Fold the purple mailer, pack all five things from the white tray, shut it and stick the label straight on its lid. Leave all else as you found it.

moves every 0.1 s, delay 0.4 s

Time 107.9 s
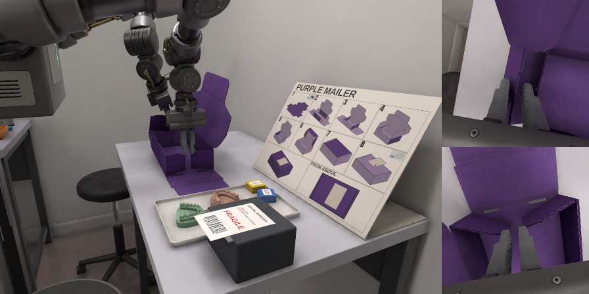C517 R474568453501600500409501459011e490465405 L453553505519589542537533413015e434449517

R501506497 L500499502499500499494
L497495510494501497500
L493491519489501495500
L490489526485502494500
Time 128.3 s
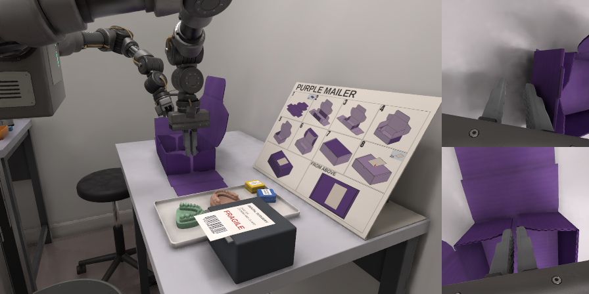C517 R477568449502600500409502459006e491464400 L455569525541585467517458411024e387479584

L514493482494503492500
L518493478493504489503
L521493474496503487500
L523493471500502487500
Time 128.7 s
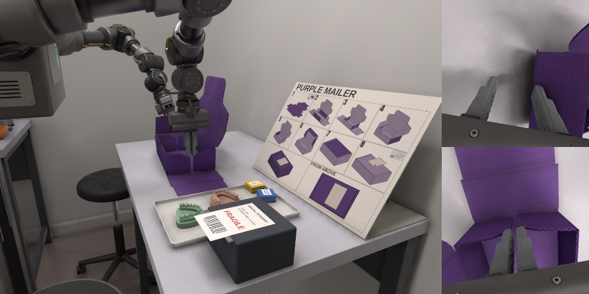C517 R477568449502600500409502459006e491464400 L457567522542585468517458411053e390477583

L521496465506498492500e536500480
L518498462509496498500
L511501472508496501500
L506501487504498501505
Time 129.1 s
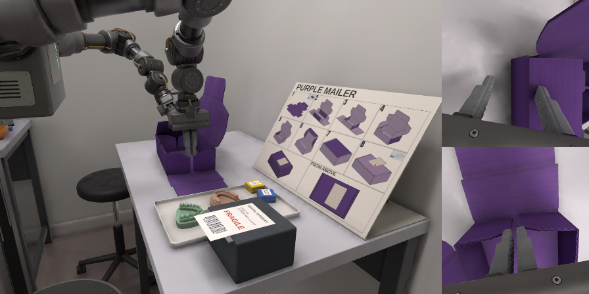C517 R477568449502600500409502459006e491464400 L463564513552576460506450413056e390482583

L501501499501499500500
hold
L501501501500500500497
hold
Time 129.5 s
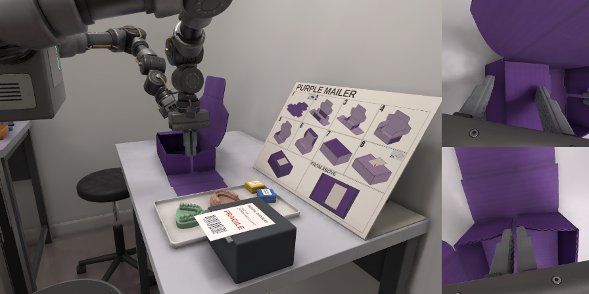C517 R477568449502600500409502459006e491465400 L469563501556577470508458409056e405480574

hold
hold
hold
L502507496506497503500
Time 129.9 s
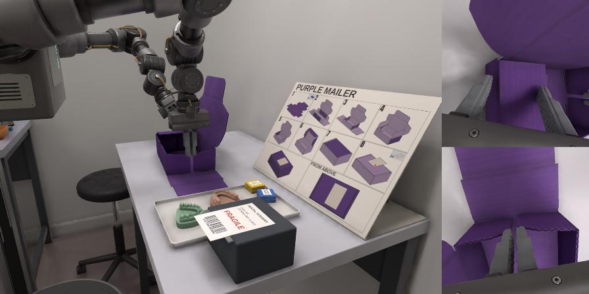C517 R477568449502600500409502459006e491465400 L468563501557577470508459409061e405480573

L502513493511493505493
L502516492515491506500
L500518496516491506487
R501508499 L498519500516491506500
L497521498514492506490
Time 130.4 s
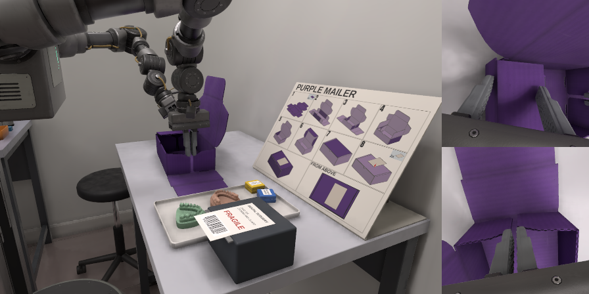C517 R477568449502600500409502459006e491465400 L468564501556578472510460409058e407479572

R501508498 L497520501513492506486
L497517501510494505490
L498513501507495504490
L498509502505497503490
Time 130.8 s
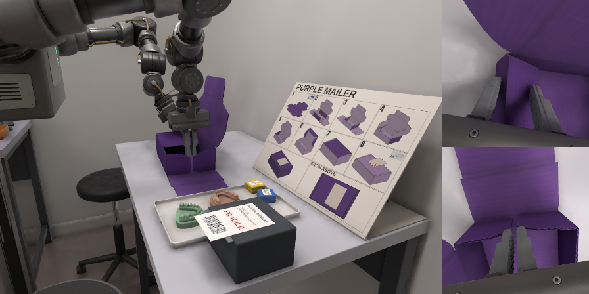C517 R477568449502600500409502459006e491465400 L468569501553585495523481404039e423473554

L499507502502498503491
L499506502500500502492
R501508500 L498505502499500502493e498500504
L498504502499500501494e499499502
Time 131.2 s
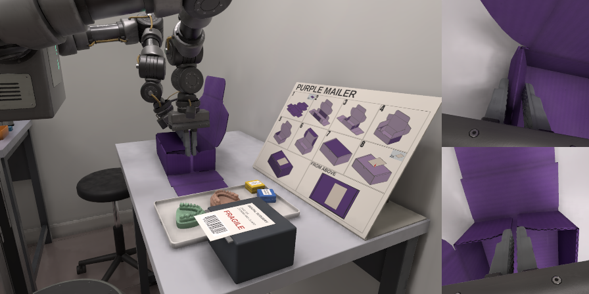C517 R477568449502600500409502459006e491465400 L467573503548587514532498405019e432472539

L499504502500500501495
L499503501500500501495
hold
hold
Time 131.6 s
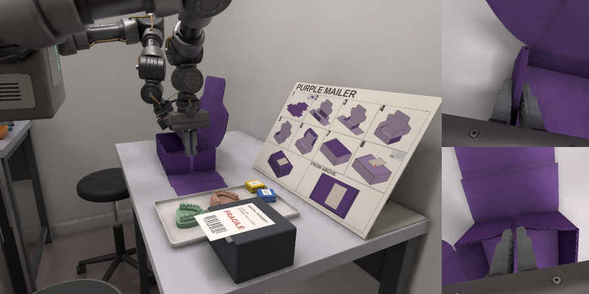C517 R477568449502600500409502459006e491465400 L466574504547587516534500406010e433472538

hold
hold
hold
hold
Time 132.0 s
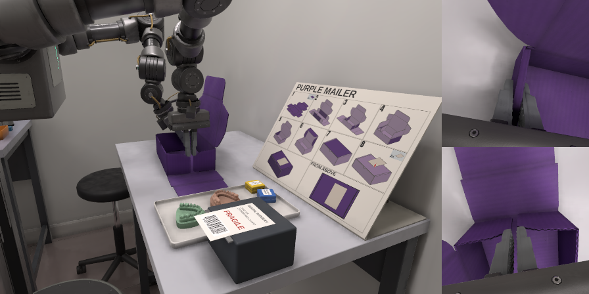C517 R477568449502600500409502459006e491465400 L466574504547587517534500406008e433471538

hold
hold
L498508501499500501509
L498514502
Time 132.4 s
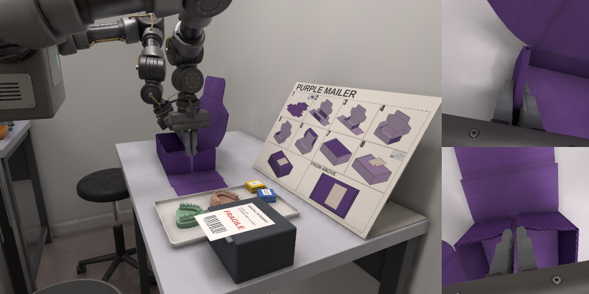C517 R477568449502600500409502459006e491465400 L466574504546587517534500406008e433471537

L498519502
L498521502e499522507
L500519501e498524509
L500519501e497524510
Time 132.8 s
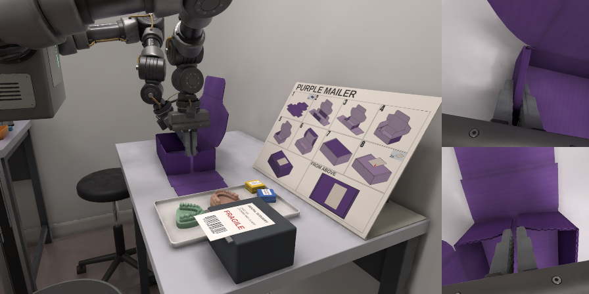C517 R477568449502600500409502459006e491465400 L466574504546587517534500406008e433471537

R501508500 L501520501e500524506
R501508499 L501521501e500521502
L502520501
L503518502501501496506
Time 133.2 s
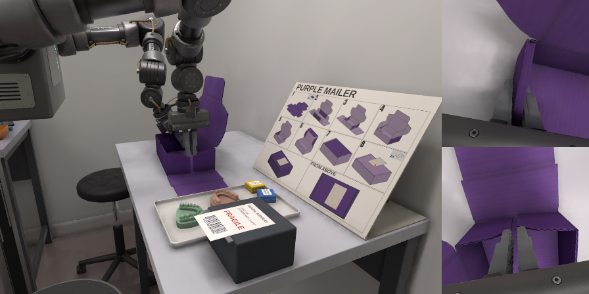C517 R477568449502600500409502459007e491465400 L465578504545588517534501406009e433476539

hold
hold
hold
hold
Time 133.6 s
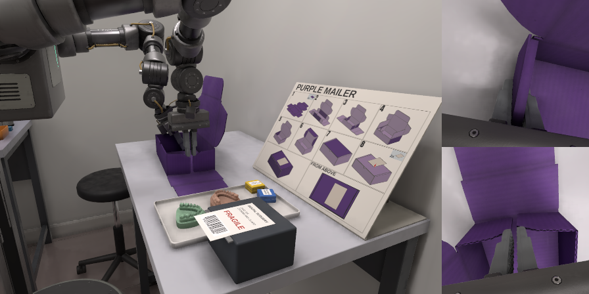C517 R477568449502600500409502459007e491465400 L465580504541590515534500406009e432479541

hold
R501495501 L503512502
R502484500500499501540 L503507502
R503478497501493501540 L503502502
R505478491501485500540 L503498504
R506480487501481500540 L501497510
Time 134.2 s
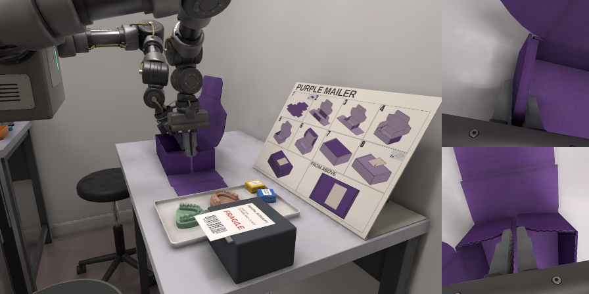C517 R477568448502600500409502459007e491465400 L464580504541590515534500406009e432479542

R507481485501479500532 L497499516
R508483484501480500500e498483478 L493501521
R508485484501479500500 L492502522
R509489482501480499500 L492502522
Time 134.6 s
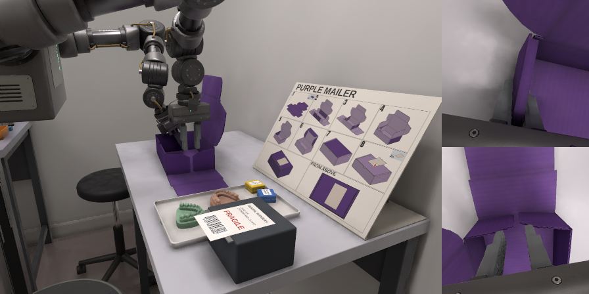C517 R478562447502600501412502452034e491460396 L465579504543589515534500406009e432478541

R510493480501480499500 L493503520
R511502479501480500500 L495505514
R511509482500479500500 L497509507
R509518487500479500500 L499511503
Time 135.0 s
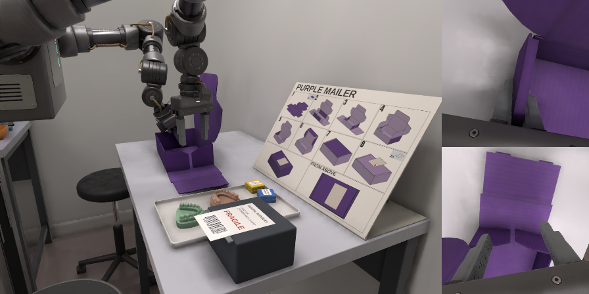C517 R481555441501600503429503430066e490454387 L463578510545588516534500406009e429478548

R507522492501479499500 L500514502
R503524496501480500500 L500515502
R502524498501480500500 L499516502
R501523500501480500500 L499515502e502519500
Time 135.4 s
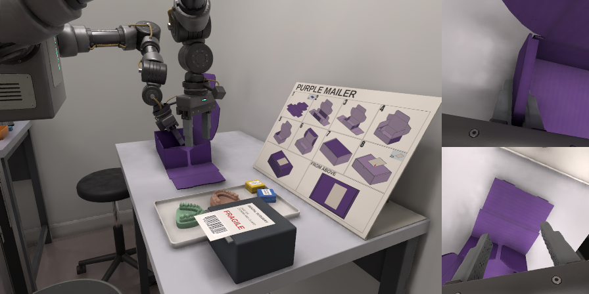C517 R484554434501600505450504413066e491454378 L461579515544589515534500406009e425478553

R502523501501480499500e506522499 Le501520498
R501522502501480499500e505523499
R500522502501480500500e504521500
R500519503501479500500e503516502
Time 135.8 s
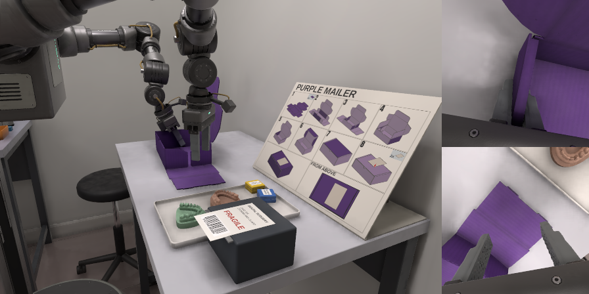C517 R486563431499600506475505403066e493460376 L462580515541590514534500406009e424479554

R500518503501479500500e503517501
R500517504501480499500e503520499
R500515503501481500500e502517500
R500510502500487500500e501511502
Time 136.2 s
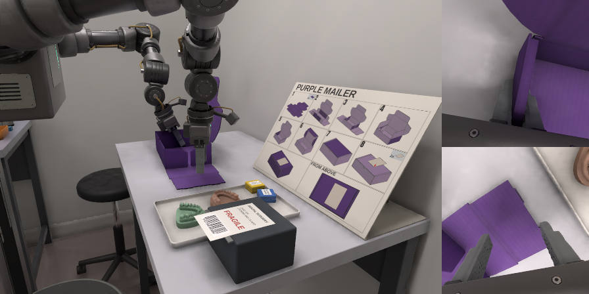C517 R486571431498600507502507400066e494468376 L462580515541590514534500406009e424480555

hold
R501501502
hold
hold
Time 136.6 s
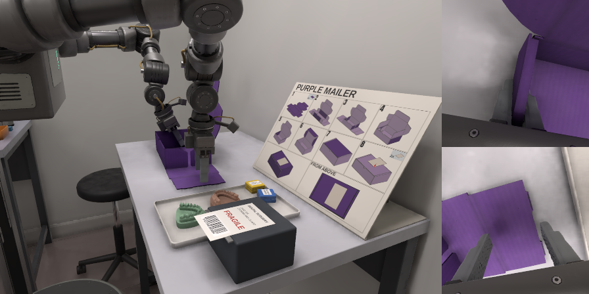C517 R486578432497600507529508404066e496475376 L462580515541590514534500406009e424480555

R501500501
hold
R500499502
hold
R501500502
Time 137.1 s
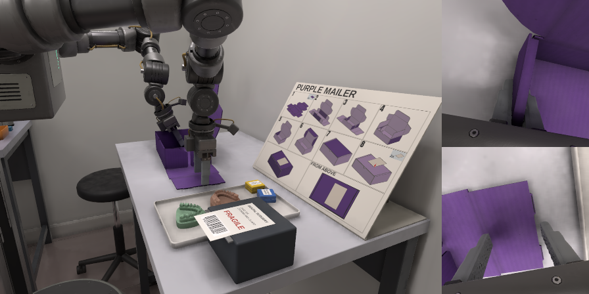C517 R486579432496600507533508406066e496476377 L461580515541590514534500406009e424480555

hold
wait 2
R502505501
R503509502500500499500
R503510502
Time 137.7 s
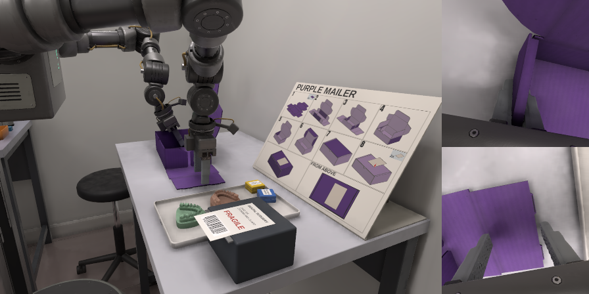C517 R486578432496600507533508406066e496475377 L461580515541590514534500406009e424480555

R501507502
R500505503
R499504506
R498503509
R497503513
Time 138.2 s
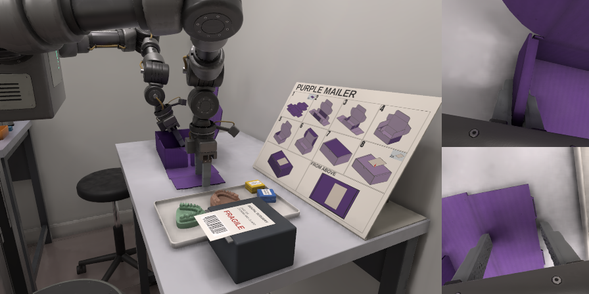C517 R486581432497600507533508406066e496477377 L461580515541590514534500406009e424480555

R497505512
R498506510
R498505510 L499515502502500494500
R498502510
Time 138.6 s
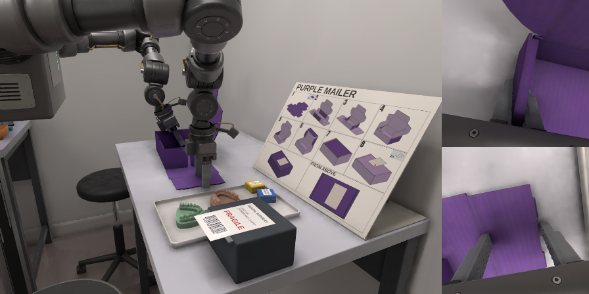C517 R486582433498600506533507406067e496478379 L461580515541590514533500406009e424480555

R498500510
R498498510
R498497510505500502500
R497495510505500502500
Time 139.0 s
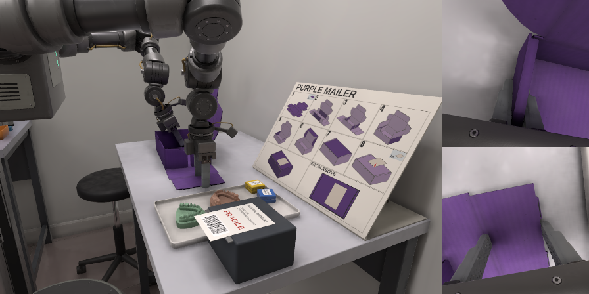C517 R486582434499600504533504406068e496478382 L461580515541590515534500406009e424480554

R497493510505500502500
R497491510505500502500
R497489510506500503500
R497488510507500503500
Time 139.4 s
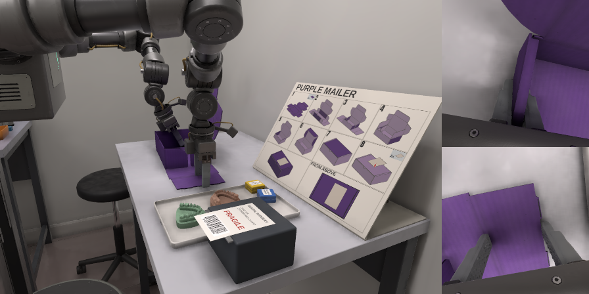C517 R486582434498600505533505406068e496478381 L461580516541590515534500406009e424480554

R497487511507500503500
R496487512507500503500
R496486514508500503500
R495485516508500503500e499493487
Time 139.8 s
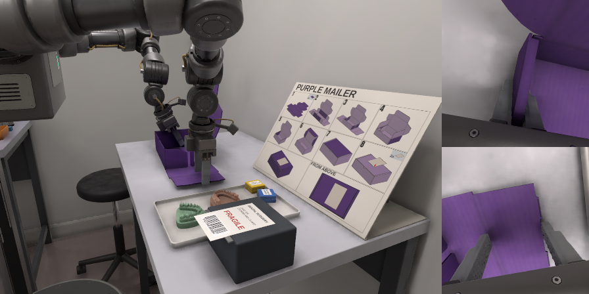C517 R486579434497600508533509406068e496476378 L461580516541590515534501406009e424480554

R494482520509500504500
R493481524509500504500
R493482525509500504500
R492486526509500503500
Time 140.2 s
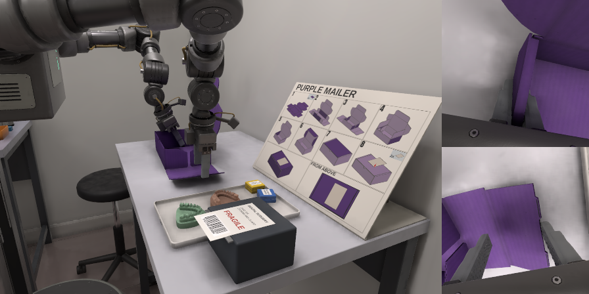C517 R485574436495599515533515407068e495474373 L461580516541590515534501406009e424480554

R492490526509500503500 L501515501
R492495525508500503500
R492500525506500503500
R492502524504500502500
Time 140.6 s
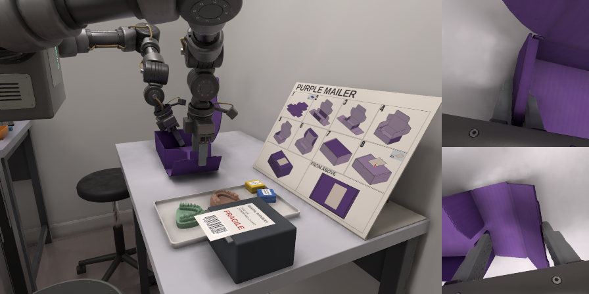C517 R483566442491597524532526409067e495472371 L461580516541590515534500406009e424480554

R495495519501500501500
R498485512498500499500e498484515
R499479507495500498500e496475517
R500481502494500497460
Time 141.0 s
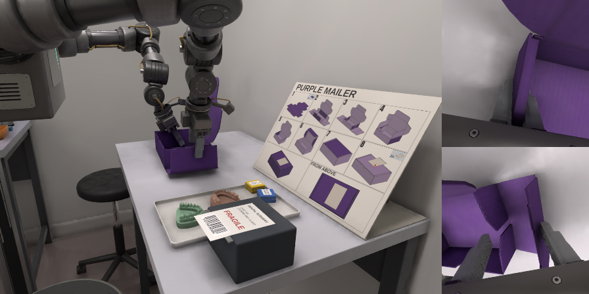C517 R480563451488594533531535412067e495473372 L461580516541590515534500406009e424480554

R508490486497500496460 L501515502
R516499466501500495460
R522507449503500494460
R521510445504500493460e493507438
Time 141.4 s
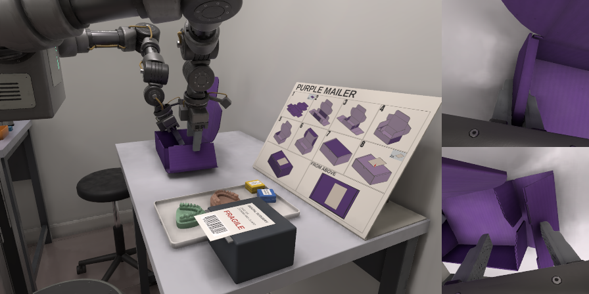C517 R478559456489594532532534411066e495469378 L461580516541590515534500406009e424480554

R519515446504500493465
R515520451504500493500
R511530460504500493500
R507538473503500493500
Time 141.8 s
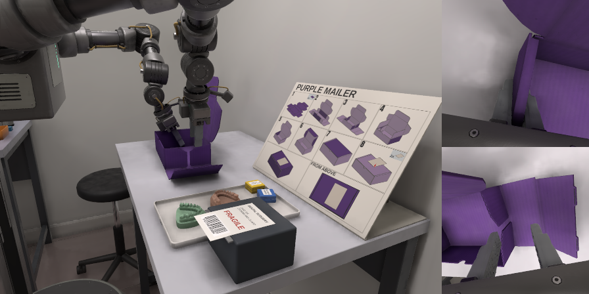C517 R482557446495595531534531411035e494467368 L461580516541590515534500406009e424480555

R504541490503500494500
R502537503502500496500 L501515502
R501525507
R500512505500500499500
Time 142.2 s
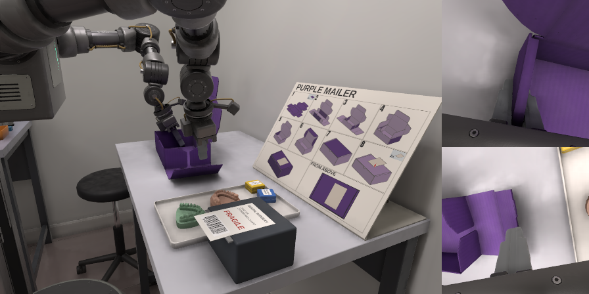C517 R488564426504593537537533413000e489474345 L461580516541590515534500406009e424480555

hold
hold
hold
R497493510498501499500e505488516
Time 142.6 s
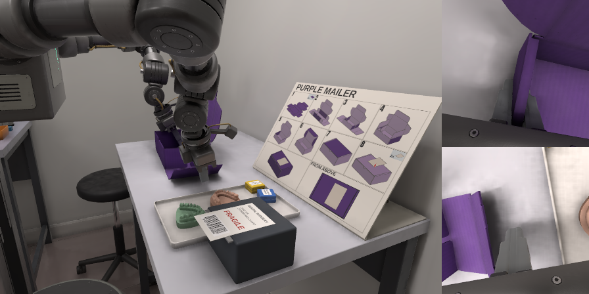C517 R488578424509592539539533414000e489485343 L461580516541590515534500406009e424480555

R493487519496502499500e510482531
R490482528499501499500e510483533
R491485530503499501500
R493489528508497503500
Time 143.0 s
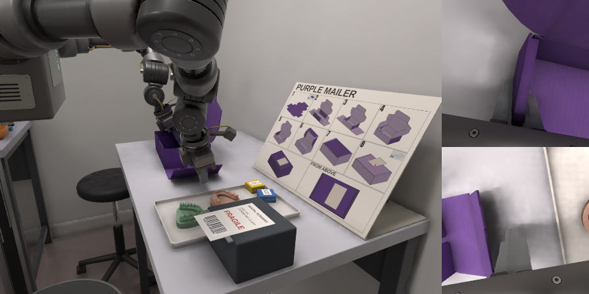C517 R488578425510591539539533414000e489485343 L461580516541590515533500406009e424480555

R495496523509497504500
R497509514
R499519507500500500500
R500522503495501499500
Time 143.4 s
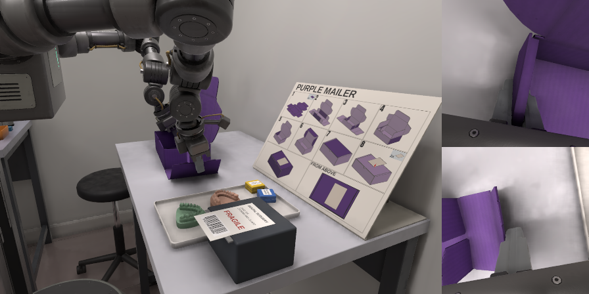C517 R485572433511592539538532413000e492480353 L461580516541590514533500406009e424480555

R500516503494501498514
R500500504496501499509
R500485505500500500528
R502475509504499500500
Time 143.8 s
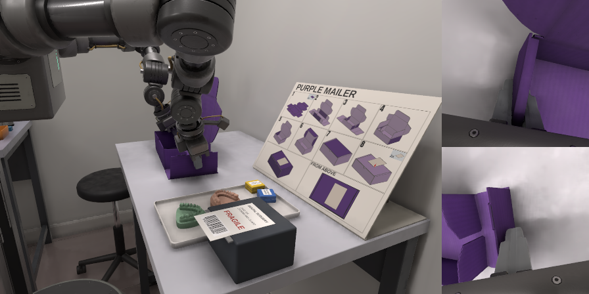C517 R483574438508589545539539417000e493484353 L461580516541590515533500406009e424480555

R503476512507498500537
R505480517510498499500e497496488
R506485521511498497515
R505489527514497495500
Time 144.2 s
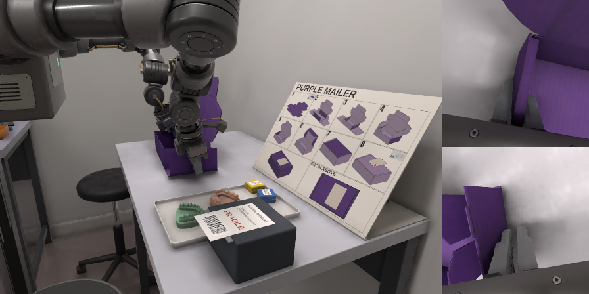C517 R483575439509591541539534415010e494483358 L461580516541590515534500406009e424480555

R503491532515496493503
R502492535513497491500
R501492537508499489500
R495496541500502490500
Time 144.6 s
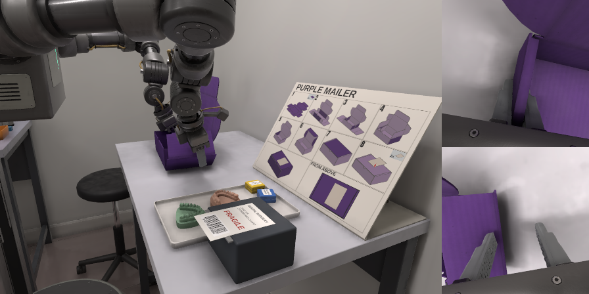C517 R484567444510586551542543420054e493481354 L461580516541590515534500406009e424480554

R489501542493505492500e510482580
R489507534488508493500
R492512520485509494494
R496516508484509494500
